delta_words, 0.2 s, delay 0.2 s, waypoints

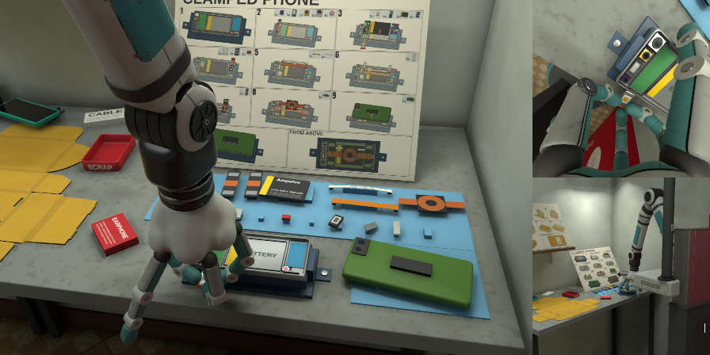R -97 464 436, 1 100 5, 88 2 -47, 12, tips 0 -13 132, 103 -34 137, 9 12 133, -8 12 132, -103 -34 136. Base. Camera 485, -2 57 82, 100 4 0

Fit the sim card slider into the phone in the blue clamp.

R right 1 down 2 near 1 cw 3 tipright 1 close 3t500502499i500500500m498499498r501499499l500500500 B500500500
